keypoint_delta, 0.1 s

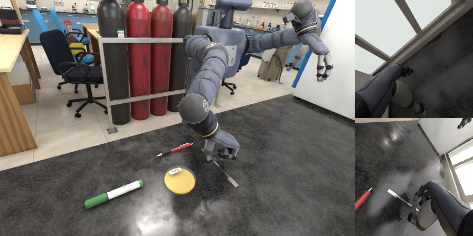R 162 397 396, 9 98 -19, 90 0 43, 5, tips 17 32 107, 18 60 108, 6 43 69, -9 41 62, -21 40 56. L 492 166 656, 0 100 0, -52 0 85, 96, tips 15 12 123, 21 -106 124, 4 -106 125, -13 -107 122, -28 -104 102. Camera 409, 5 53 85, 100 -9 0

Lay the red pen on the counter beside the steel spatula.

R492479505486501499501501497t500496500i499506500m500499502r500499502l500500502 L500500500
